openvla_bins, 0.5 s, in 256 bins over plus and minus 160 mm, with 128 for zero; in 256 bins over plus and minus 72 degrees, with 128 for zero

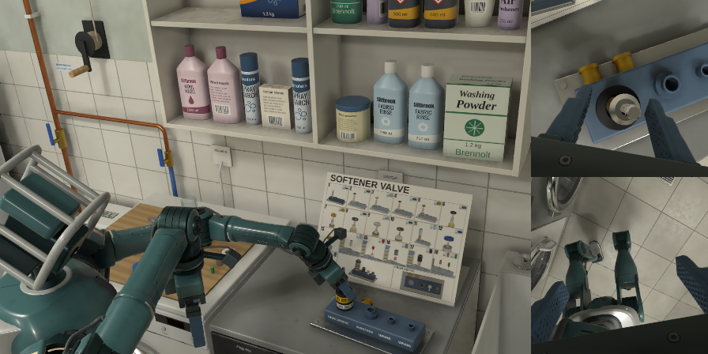R -131 267 1156, 9 89 45, 20 43 -88, 110. L 202 286 1582, 53 65 55, 39 39 -84, 55. Base. Camera 1092, -9 -89 -45

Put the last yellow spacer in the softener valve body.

128 128 128 128 128 128 255 92 120 121 127 125 127 153 128 128 128
